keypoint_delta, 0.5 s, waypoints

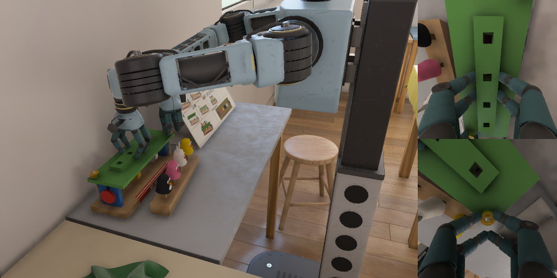R -138 512 1031, -1 100 -1, -39 0 92, 15, tips 18 -15 129, 19 16 130, -19 5 125, -19 -4 125. L -242 512 898, 0 100 1, -94 0 33, 29, tips 19 22 130, 19 -22 130, -19 -23 131, -19 22 130. Base. Camera 631, -1 47 88, 100 3 0

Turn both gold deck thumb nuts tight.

R501500502498499507505499494t500499500i500501500m500501500r500499500 L500506499512499494484499504t500466481i500548464m500549464r500452464 B500500500
